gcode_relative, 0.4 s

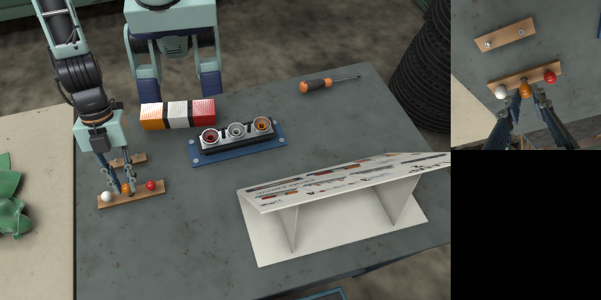R 590 -107 65, 41 3 -91, -8 100 -1, 24. Camera 908 128 720, -50 2 -86, 10 99 -4

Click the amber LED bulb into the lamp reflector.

G91 G1 X-12.3 Y32.2 Z51.2 A0.3 B0.1 C1.7 S0.0
